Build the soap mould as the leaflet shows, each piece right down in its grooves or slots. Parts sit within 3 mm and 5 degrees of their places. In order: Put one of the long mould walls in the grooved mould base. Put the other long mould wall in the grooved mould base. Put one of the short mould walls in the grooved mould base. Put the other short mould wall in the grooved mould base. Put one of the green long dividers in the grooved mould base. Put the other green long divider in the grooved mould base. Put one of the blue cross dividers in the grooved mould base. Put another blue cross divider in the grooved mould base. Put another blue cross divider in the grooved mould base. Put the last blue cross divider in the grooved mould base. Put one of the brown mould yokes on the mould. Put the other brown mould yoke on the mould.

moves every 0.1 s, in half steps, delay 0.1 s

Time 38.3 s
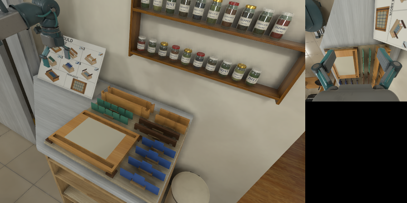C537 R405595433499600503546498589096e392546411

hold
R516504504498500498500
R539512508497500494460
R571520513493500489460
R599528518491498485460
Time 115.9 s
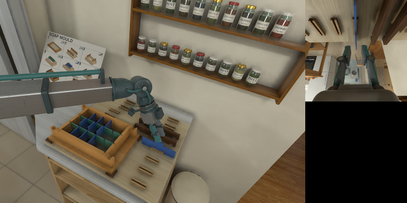C537 R526632369544588480542500591026e478582372

hold
hold
R500526500
R502548500
R502560500
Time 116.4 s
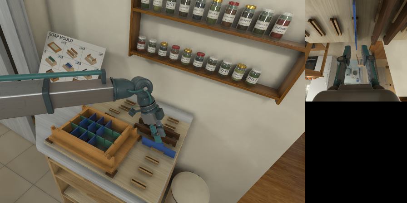C537 R526633369544588479542500591026e478583372

R502550500
R500532498
R500516500
R500506500
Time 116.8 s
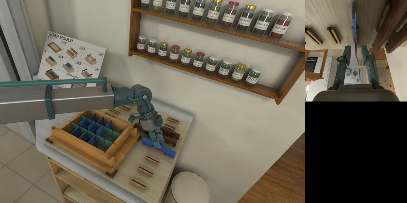C537 R526642369544588479542500591026e478590372

R500502500500500498474
hold
hold
hold
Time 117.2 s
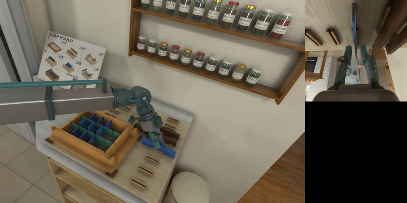C537 R526642369544587480542500591017e478591372

hold
hold
hold
hold
R498476500
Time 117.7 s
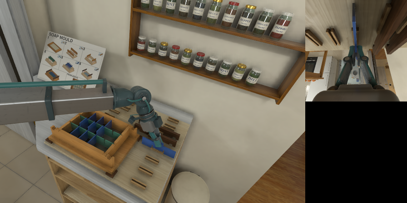C537 R526642369545587480542500591003e478591372

R496448500500496500500
R480418500500484500500
R462404500500468500500
R440412502500448500500
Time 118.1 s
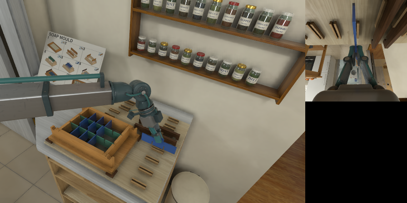C537 R525634369545587482538500593003e477585371

R425430503500434500500
R415452502500426500500
R411470501500424500500
R409482501500422500500
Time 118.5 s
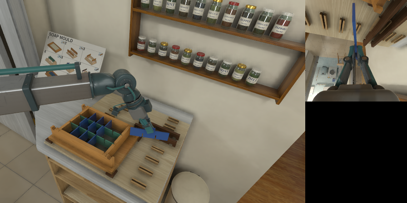C537 R511622370549587502496500600003e460573360

R409490501500422500500
R409496503500420500500
R409498503500420500500
R407500501502420500500
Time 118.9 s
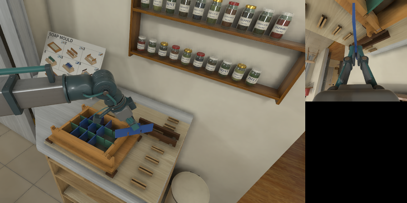C537 R497621370544587520458500591003e450573352

R407502501502422500500
R411504501502424500500
R417506502500428498500
R432508501500440500500
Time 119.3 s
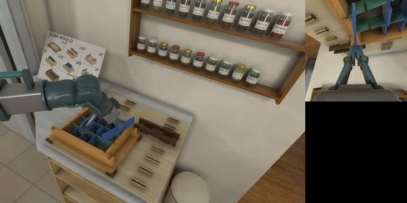C537 R481621370530587539420500560003e440573341

R446510501500454500500
R468508499500472500500
hold
R494502499
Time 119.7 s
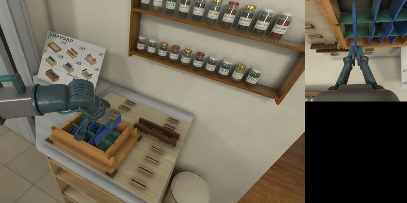C537 R474622370522587544410500543003e438574339

hold
hold
hold
R500506500
R500512500500500502500
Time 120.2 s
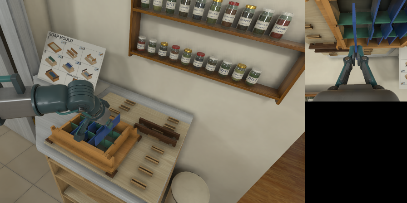C537 R473623370521587545409500542003e437575338

R500518500
R500522500
R500534500
R500544500
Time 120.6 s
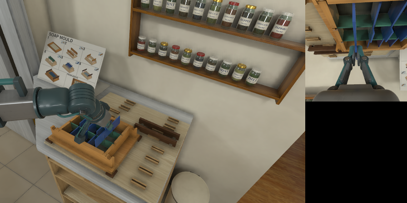C537 R473626370520587544409499542003e438578338

R500552500
R500552500
R500544500
R500536500
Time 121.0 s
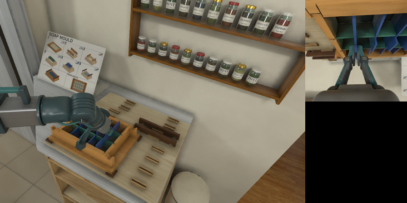C537 R473634370520587545409499542003e438583338

R500522500
hold
hold
hold
R500504500500500500520
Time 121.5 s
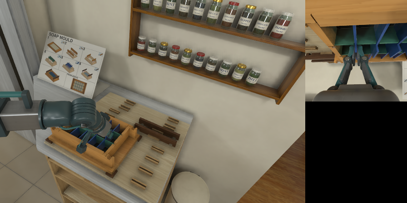C537 R473637370520587545409500542003e438587338

hold
hold
hold
hold
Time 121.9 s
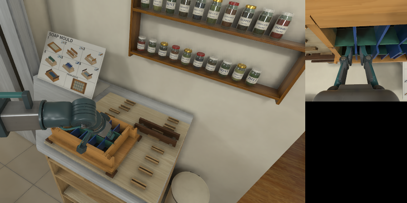C537 R474638370520587545409500542024e438587338

hold
hold
hold
R500476500
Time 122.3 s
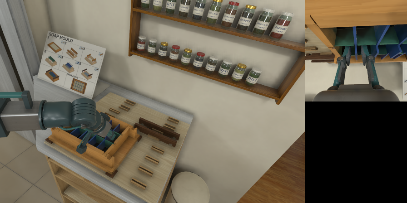C537 R473638370520587545409500542026e438587338

R506452503500504500508
R529442515500522500500
R555446529500544500500
R578462542500562500500
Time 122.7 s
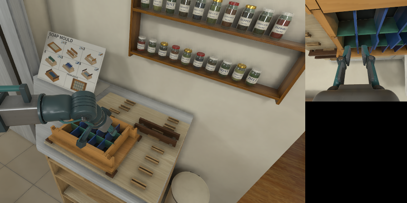C537 R476631371523587543412500548030e438582339

R590474549500572500500
R594484551500576498500
R594492551500578498500
R594496549500578498500
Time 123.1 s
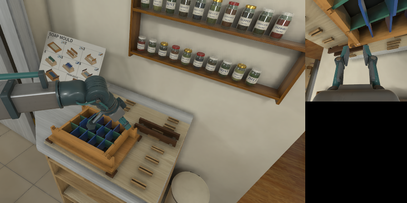C537 R492627380540587528443500582034e446578355

R594498549500578498500
R594500549500578498500
R594502549500578498500
R592508549500580498500
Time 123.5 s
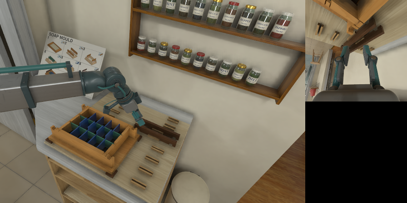C537 R508627388548587508484500599034e458578373

R590514549500578498500
R588524549500576498500
R580532546500570498500
R563542534500554500500
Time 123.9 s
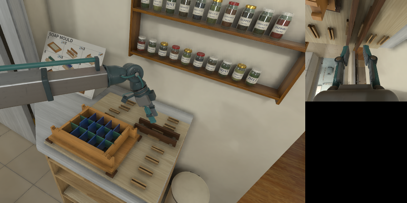C537 R521629395548587489522500598034e469579387

R542544522500536500500
R521534510500520500500
hold
R502506502
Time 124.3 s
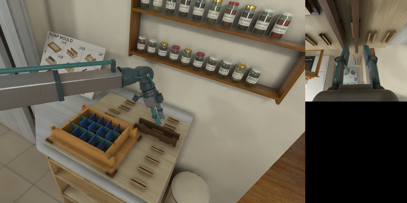C537 R528636399545587479542500591034e481586399

hold
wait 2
R500524500
R500548500
R500558500
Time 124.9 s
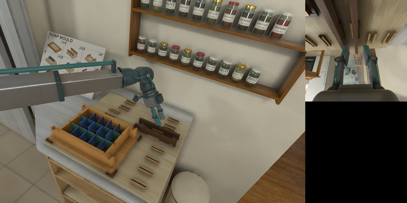C537 R528637399545587479542500591034e481587399

R500552500
R500532500
hold
hold
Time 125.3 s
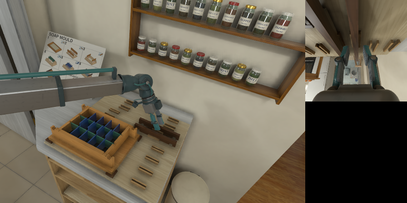C537 R528645399545587479542500591034e481594399

R500502498500498500466
hold
hold
hold
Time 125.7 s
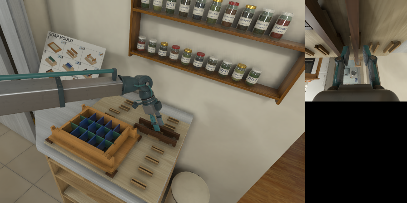C537 R528646399545587479542500591025e481595399

hold
hold
hold
hold
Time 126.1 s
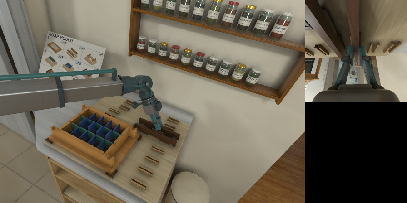C537 R528646399545587479542500591011e481595399

R500476500
R498448498500498500500
R487416489500486500500
R476398478500472500500
R457402462500452500500
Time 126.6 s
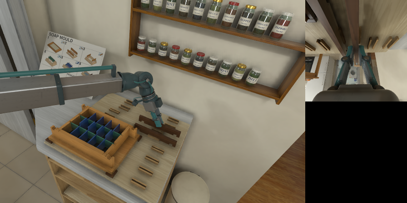C537 R527639399545587480540500592011e480589398

R445418448500436500500
R438444440500426500500
R434462437502422498500
R434480437500422498500
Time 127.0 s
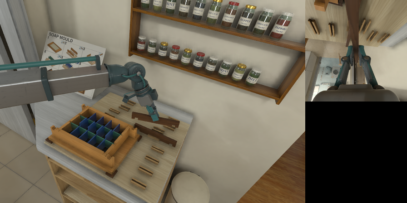C537 R518624390549587498503500600011e466575377

R432488437500420498500
R432494437500420500500
R432498437500420500500
R430500437500420500500
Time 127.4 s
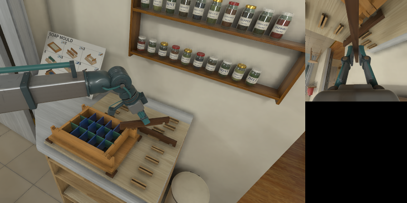C537 R508622381546587518464500593011e459574361

R430504437500420500500
R432506437500422500500
R437512442500428500500
R448516451500440500500
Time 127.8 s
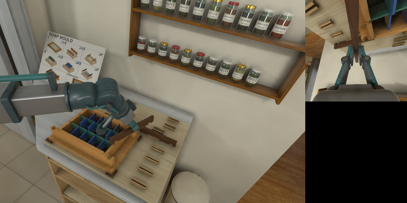C537 R497623370534587536427500568011e453575343

R459520464500454500500
R476516480500472500500
R489510489500486500500
hold
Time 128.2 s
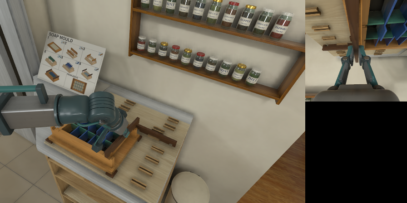C537 R489626363522587545410500544011e452577333

hold
hold
R498506500
R498512500
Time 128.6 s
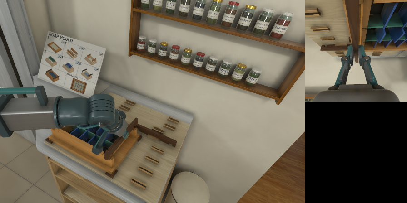C537 R489626363521587545409500542011e453578332

R498518502
R500522502
R500524500
R500524500
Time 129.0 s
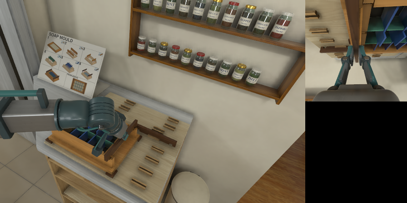C537 R489629363521587545409500542011e452580333

R500522500
R500518500
R500514500
hold
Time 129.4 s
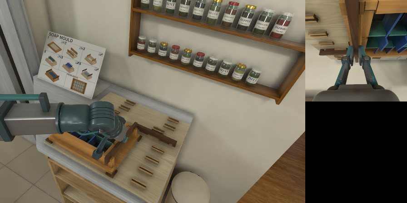C537 R489633363521587545409500542011e452583333

hold
R500504500500500500523
hold
hold
hold
